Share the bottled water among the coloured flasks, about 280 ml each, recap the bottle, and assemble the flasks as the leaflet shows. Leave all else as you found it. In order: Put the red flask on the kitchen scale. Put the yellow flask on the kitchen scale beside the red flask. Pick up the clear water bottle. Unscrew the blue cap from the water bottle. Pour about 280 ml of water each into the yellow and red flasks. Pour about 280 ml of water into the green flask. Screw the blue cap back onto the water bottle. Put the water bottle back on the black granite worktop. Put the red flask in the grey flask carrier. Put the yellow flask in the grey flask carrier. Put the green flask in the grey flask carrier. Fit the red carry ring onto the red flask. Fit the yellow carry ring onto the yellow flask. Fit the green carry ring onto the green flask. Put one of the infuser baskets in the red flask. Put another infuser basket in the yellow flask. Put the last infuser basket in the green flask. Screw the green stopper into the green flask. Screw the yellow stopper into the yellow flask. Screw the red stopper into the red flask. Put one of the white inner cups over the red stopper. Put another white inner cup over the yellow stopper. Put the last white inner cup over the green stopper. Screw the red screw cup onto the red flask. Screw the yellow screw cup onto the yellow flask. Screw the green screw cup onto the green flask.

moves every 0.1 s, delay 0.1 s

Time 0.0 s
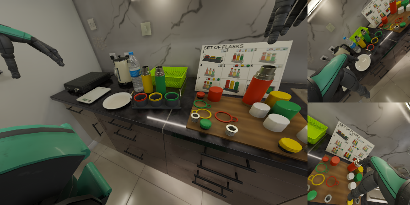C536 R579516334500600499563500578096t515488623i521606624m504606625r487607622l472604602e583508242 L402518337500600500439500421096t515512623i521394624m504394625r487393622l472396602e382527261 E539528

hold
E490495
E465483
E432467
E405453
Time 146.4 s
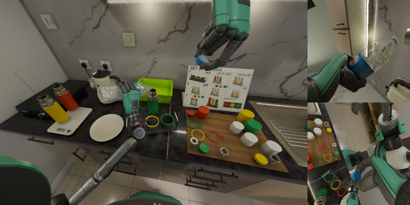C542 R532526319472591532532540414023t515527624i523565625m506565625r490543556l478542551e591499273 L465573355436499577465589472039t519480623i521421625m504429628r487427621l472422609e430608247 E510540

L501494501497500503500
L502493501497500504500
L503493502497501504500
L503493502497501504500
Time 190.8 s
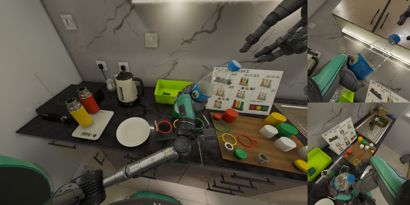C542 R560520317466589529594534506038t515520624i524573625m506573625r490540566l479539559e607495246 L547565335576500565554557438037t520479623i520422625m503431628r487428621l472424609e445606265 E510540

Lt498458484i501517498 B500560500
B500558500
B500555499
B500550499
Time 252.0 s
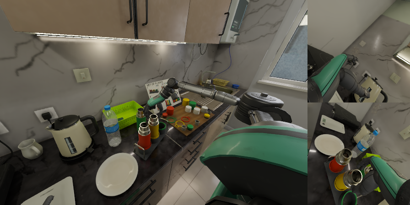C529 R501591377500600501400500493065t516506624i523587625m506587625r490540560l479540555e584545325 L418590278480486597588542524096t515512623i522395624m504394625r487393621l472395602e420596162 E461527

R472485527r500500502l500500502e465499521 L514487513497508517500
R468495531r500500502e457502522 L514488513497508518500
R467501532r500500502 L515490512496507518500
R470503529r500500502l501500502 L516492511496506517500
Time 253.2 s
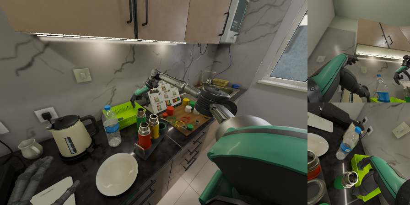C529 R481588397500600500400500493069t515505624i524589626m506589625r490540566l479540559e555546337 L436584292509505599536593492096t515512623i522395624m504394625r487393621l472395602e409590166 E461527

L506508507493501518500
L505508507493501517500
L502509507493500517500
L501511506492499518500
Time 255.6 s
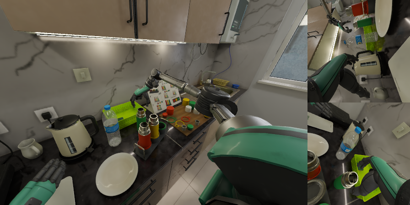C529 R481588397500600500400500493069t515505624i524589626m506589625r490540566l479540559e555546337 L401609297429536561444523420096t515512623i522395624m504394625r487393621l472395602e396575170 E461527

L471497493494490515500
L473497493494491514500
L484498496496494508500
L495499499
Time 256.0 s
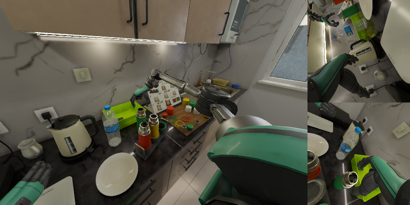C529 R481588397500600500400500493069t515505624i524589626m506589625r490540566l479540559e555546337 L389608293415524547452505412096t515512623i522395624m504394625r487393621l472395602e395573171 E461527

hold
hold
hold
hold
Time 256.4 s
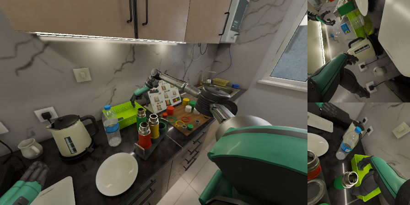C529 R481588397500600500400500493069t515505624i524589626m506589625r490540566l479540559e555546337 L389608293415524546453504412096t515512623i522395624m504394625r487393621l472395602e395574171 E461527

R500500500
R500500501
hold
R500500500
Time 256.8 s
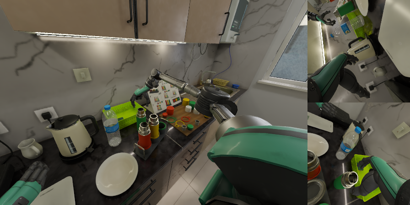C529 R481588397500600500400500493069t515505624i524589626m506589625r490540566l479540559e555546337 L389608293415524546453504412096t515512623i522395624m504394625r487393621l472395602e395574171 E461527

hold
hold
hold
L493499498499498504500
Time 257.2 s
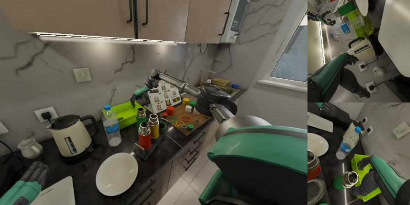C529 R481588397500600500400500493069t515505624i524589626m506589625r490540566l479540559e555546337 L389608293415524546453504412096t515512623i522395624m504394625r487393621l472395602e395574171 E461527

L487499496498496507500
L490499497498497505500
L496499499
hold
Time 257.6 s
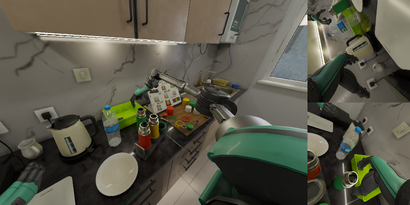C529 R481588397500600500400500493069t515505624i524589626m506589625r490540566l479540559e555546337 L385607292412520543456499410096t515512623i522395624m504394625r487393621l472395602e395573171 E461527

hold
hold
hold
hold
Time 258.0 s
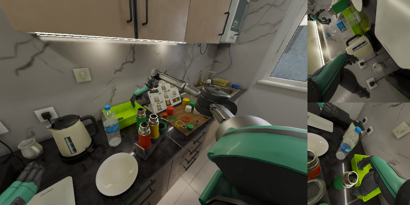C529 R481588397500600500400500493069t515505624i524589626m506589625r490540566l479540559e555546337 L385607292412520543456499410096t515512623i522395624m504394625r487393621l472395602e395573172 E461527

L500499499
hold
hold
L500500500
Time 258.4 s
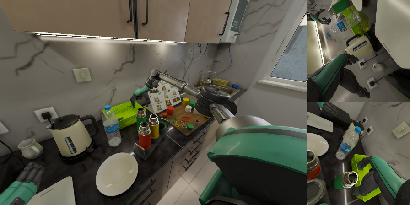C529 R481588397500600500400500493069t515505624i524589626m506589625r490540566l479540559e555546337 L385607292412520543456499410096t515512623i522395624m504394625r487393621l472395602e395573171 E461527

hold
hold
hold
hold
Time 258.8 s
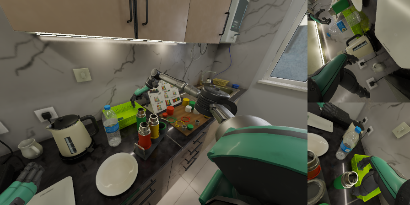C529 R481588397500600500400500493069t515505624i524589626m506589625r490540566l479540559e555546337 L385607292412520543456499410096t515512623i522395624m504394625r487393621l472395602e395573171 E461527

hold
hold
hold
hold
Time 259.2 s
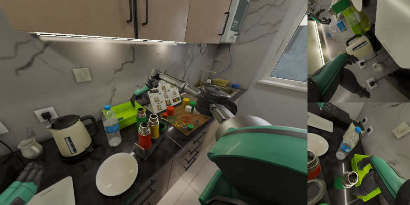C529 R481588397500600500400500493069t515505624i524589626m506589625r490540566l479540559e555546337 L385607292412520543456499410096t515512623i522395624m504394625r487393621l472395602e395573171 E461527

hold
hold
hold
hold
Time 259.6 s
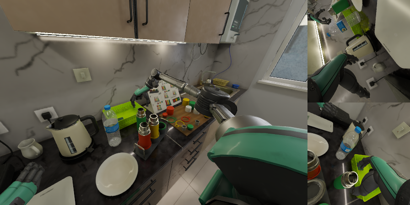C529 R481588397500600500400500493069t515505624i524589626m506589625r490540566l479540559e555546337 L385607292412520543456499410096t515512623i522395624m504394625r487393621l472395602e395573171 E461527

hold
hold
hold
hold
